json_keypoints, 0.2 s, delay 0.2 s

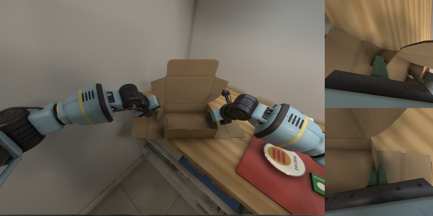R 577 -252 28, 50 13 -86, 27 -96 1, 2. L 590 33 56, 42 -38 -82, 14 -87 48, 0. Base. Head 0 45. Camera 179 0 495, 71 0 -71, 0 -100 0
{"right": {"points": [516.4, -267.2, 130.9, 573.6, -240.7, 28.1, 579.7, -262.4, 28.4]}, "left": {"points": [539.4, 79.3, 155.0, 591.2, 24.5, 61.2, 588.4, 41.9, 51.6]}, "base": [0.0, 0.0, 0.000], "head": [0.001, 0.785]}

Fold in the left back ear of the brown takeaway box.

{"right": {"points": [516.8, -264.4, 115.0, 573.5, -240.7, 11.5, 579.2, -260.2, 12.1]}, "left": {"points": [531.8, -17.8, 163.4, 587.1, -35.9, 58.0, 587.4, -15.9, 56.6]}, "base": [0.1, 0.0, 0.000]}
